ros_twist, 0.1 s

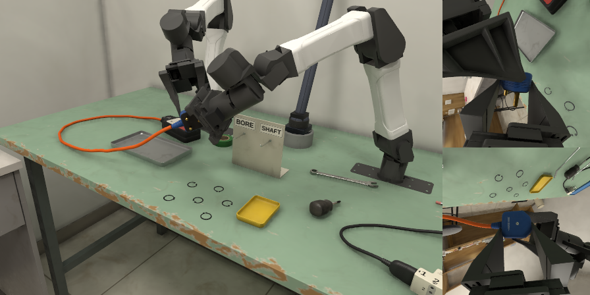R 364 -135 173, 55 56 -62, -57 79 22, 57. L 374 -114 167, 13 -81 -58, -33 52 -79, 55. Camera 1014 400 458, -75 -52 -41, -57 82 2

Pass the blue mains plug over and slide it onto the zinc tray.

right_twist: {linear: {x: 0.000, y: 0.000, z: 0.000}, angular: {x: 0.00, y: 0.00, z: 0.00}}
right_gripper: {position: 0.052}
left_twist: {linear: {x: 0.000, y: 0.000, z: 0.000}, angular: {x: 0.00, y: 0.00, z: 0.00}}
left_gripper: {position: 0.045}
